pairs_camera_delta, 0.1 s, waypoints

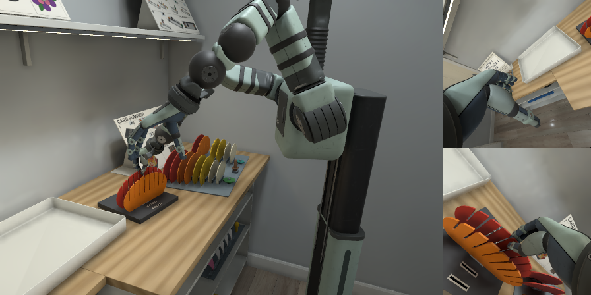R -300 91 1170, -10 91 41, -87 -28 41, 0, tips 12 34 104, 19 45 105, 5 45 105, -8 37 47. L -131 14 650, -4 95 31, 100 5 -1, 81, tips 13 10 103, 18 -89 104, 3 -89 105, -11 -90 102. Base. Camera 607, 4 -95 -31

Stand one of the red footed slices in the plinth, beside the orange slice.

R: position x=+0 y=+3 z=+1 thumb thumb_x=+2 thumb_y=+15 thumb_z=-6 index index_x=-2 index_y=-8 index_z=-4 middle middle_x=-1 middle_y=-8 middle_z=-4 ring ring_x=+0 ring_y=+0 ring_z=+0 | L: position x=+0 y=+0 z=-1 rotation rx=+0.0 ry=+0.0 rz=+0.1 | base forward=+0 left=+0 turn_left=+0.0
